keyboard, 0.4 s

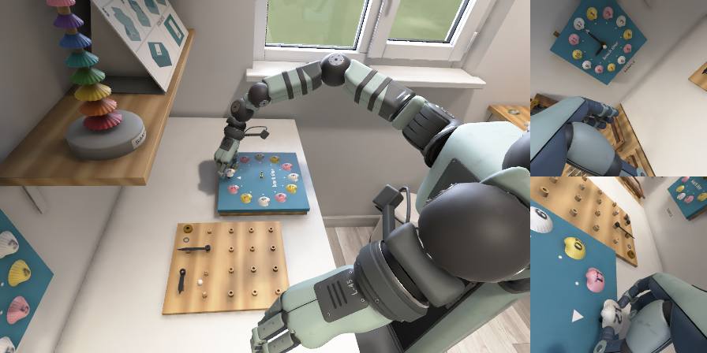R -76 619 690, 0 100 0, -49 0 -87, 17, tips 14 18 91, 14 58 92, 5 37 56, -8 35 49. L 65 338 125, 0 100 0, 98 0 19, 81, tips 13 10 103, 18 -89 104, 3 -89 105, -11 -90 102. Base. Camera 672, 4 67 74, 100 -7 0

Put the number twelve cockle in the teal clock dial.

R> a3 f7 s1 q3 l1 x14
